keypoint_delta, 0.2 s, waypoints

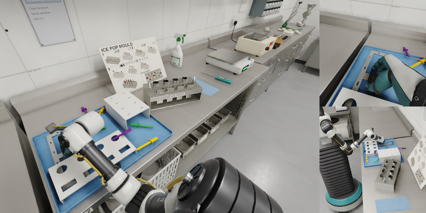R -376 538 382, -39 87 -31, -62 0 78, 27, tips 15 16 125, 15 74 125, 6 43 74, -10 41 66, -21 39 59. Base. Head -57 38. Camera 1470, 2 63 78, 100 -3 0

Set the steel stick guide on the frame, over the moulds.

R500500500490500512509500489t500505499i500495499m500500499r500500500l500501500 B500500500
